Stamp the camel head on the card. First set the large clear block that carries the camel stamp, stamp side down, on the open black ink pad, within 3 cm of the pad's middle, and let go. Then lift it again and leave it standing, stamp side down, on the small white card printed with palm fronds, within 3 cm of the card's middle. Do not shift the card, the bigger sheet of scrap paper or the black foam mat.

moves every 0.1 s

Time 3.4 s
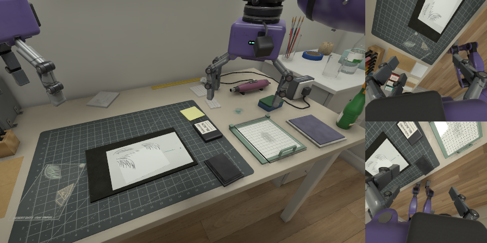C538 R535559344500600500592500462128e589510281 L429547327500600500592500462128e371512271

hold
L499502504501500500500
L497506511502499500500e500505503
L495511520504499500500e500505503
L494515528506499499500e500505503
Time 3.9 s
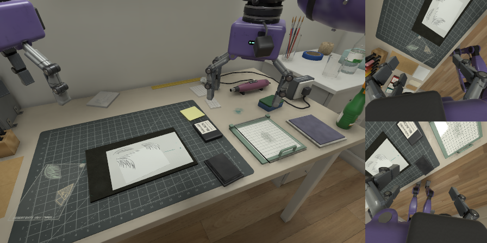C538 R535559344500600500592500462128e589510281 L428550332500600503593501462128e371513272

L493519535508498499500e500507504
L492522542510498499500
L490525545511498500500
L489525547512498500500e502505506
L490525547512498499500
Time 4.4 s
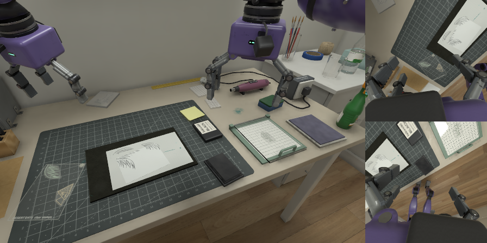C538 R535558344500600500592500462128e589510281 L422562355501598520594506466128e372515276

L490524547512498499500
L490524546511497499500
L490525546511497499500
L490525546512498500500
L489524546512498500500
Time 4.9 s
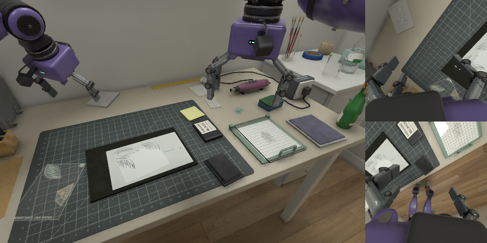C538 R535558344500600500592500462128e589510281 L416577383501591541595511472128e376516283

L489524547512498499500
L490525547512498499500
L490525546512497499500
L490524546512497499500
L490526545511498499500e524503525
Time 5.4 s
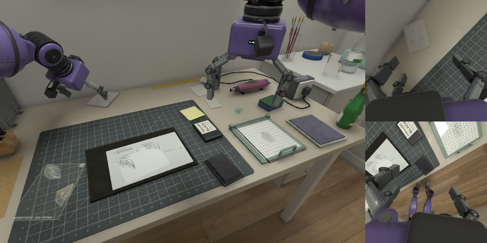C538 R535558344500600500592500462128e589510281 L410591409501582558597514479128e385517294

L490527545510498500500e532502530
L491524542507498500500e536505531
L492521535e535511528
L493517526e529514522
L495512519e523513516
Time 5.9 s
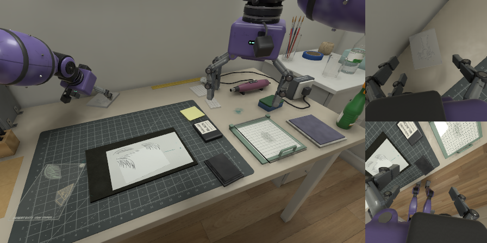C538 R535559344500600500592500462128e589510280 L406603427500577564597515482128e403522310

L498507512e515509509
Le506504504
L500501501
hold
hold
hold
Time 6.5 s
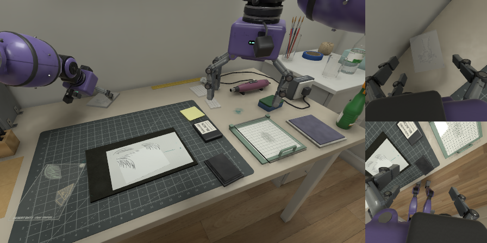C538 R535559344500600500592500462128e589510281 L406605430499577564597516482128e407524312

L499507505
L499515508
L499518508500501500500
L498515508501501500460
L499510505501500500460
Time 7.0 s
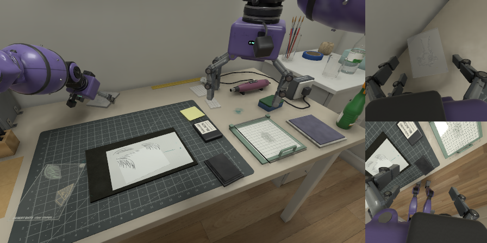C538 R535559344500600500592500462128e589510281 L405612433500577564597515481128e411532315

L500505503500500500460
L499502502
hold
L500500500500500500460
L500500500500500500460
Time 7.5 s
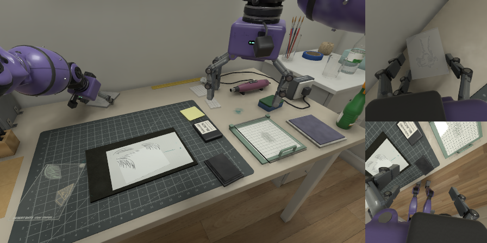C538 R535559344500600500592500462128e589510281 L405613434501577564597515481101e414534317

L499500500501499501490
L500499500501499501490
L500492499500500500490
L502484498
L507476494
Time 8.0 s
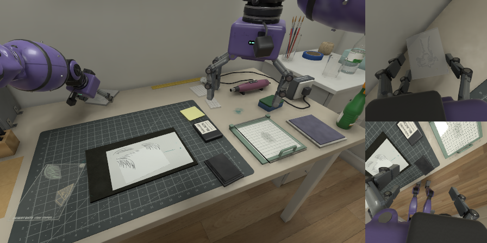C538 R535559344500600500592500462128e589510280 L406608433500577564597516482101e413530316

L514472490
L518478486
L519488483e499469493
L513496489e502481496
hold
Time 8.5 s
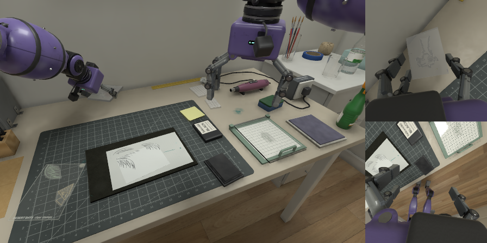C538 R535559344500600500592500462128e589510281 L414600427500576565597516482101e410514312

hold
L500500500
L502499498
R505499498 L510498492500504500500
R510497496 L520499485500509500500
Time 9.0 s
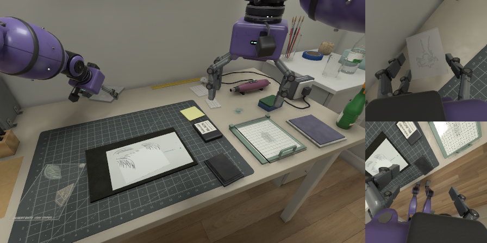C538 R536559344500600500592500462128e589510280 L415601425501577564597516479101e410513311

R518495494 L531498476500513500500
R526494491 L539498470500516500500
R533493489 L542499467500517500500
R536492488 L542499466500517499500
R538491487 L542499467500517499500
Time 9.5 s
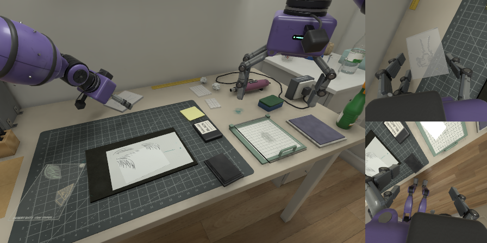C538 R553555339500600500592500462128e600510272 L438600408522576561585516450101e402507304

R540490487 L542499467499518500500
R540491487e520495477 L542499467499518500500
R538492487 L541499467500518499500e490503494
R533492489 L540499468500518499500e492503495
R527493491 L539499468500518500500
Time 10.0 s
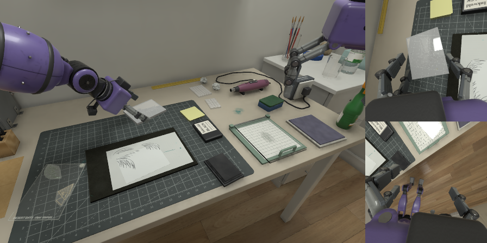C538 R574550332500600500592500462128e611508260 L461600390540577550563516424101e396508301

R520495493 L538500469500518500500
R513497496 L539500469500518499500
R506499498 L538500469499518499500
L538500469499518500500
L538499469500518500500
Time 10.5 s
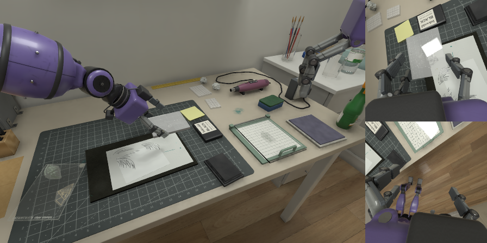C538 R578549330500600500592500462128e614508257 L482600373555577533534516407101e396509302

L538499469500517499500
L538500468499518499500
L538500469500518500500
L538499469500518500500
L538499469500518499500
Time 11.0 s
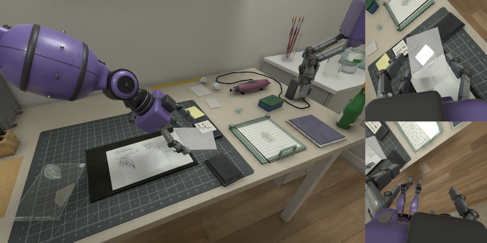C538 R578549330500600500592500462128e613508257 L504600356563577513500516401101e404510307

L537500469499517499500
L536500470499517500500
L531501475500515500500
L524504480500512499500
L518509485500507499500
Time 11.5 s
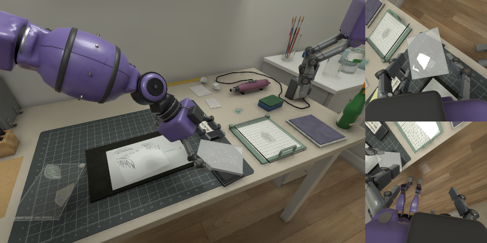C538 R578549330500600500592500462128e613508257 L521601342564577495473516405101e414512313

L513513489
L507513493
L502512498
L500509500
L500506500
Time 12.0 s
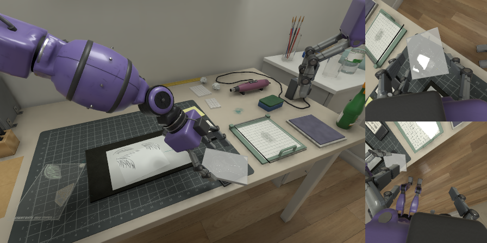C538 R578549330500600500592500462128e614508257 L524608340564577495473516405101e419514316

hold
hold
L500500500500500500520
L500499500500500500527
hold
hold
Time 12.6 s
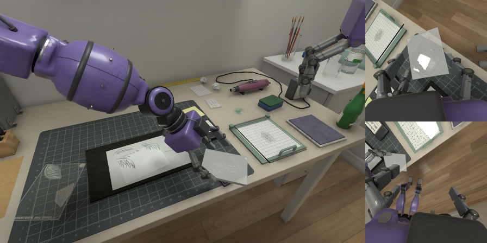C538 R578549330500600500592500462128e613508257 L524608340564577495473516405110e419514316

hold
L500500500
hold
L502499499
L507494498500500502500
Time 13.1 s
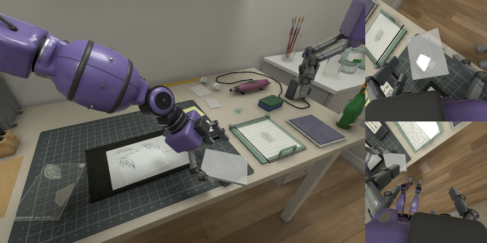C538 R578549330500600500592500462128e614508257 L524607340564577495473516405128e419514316

L513490497500499503500e513491502
L516492496500499503500e515490502
L514496496501500503500e517494503
L508498498501500502500e510498502
hold
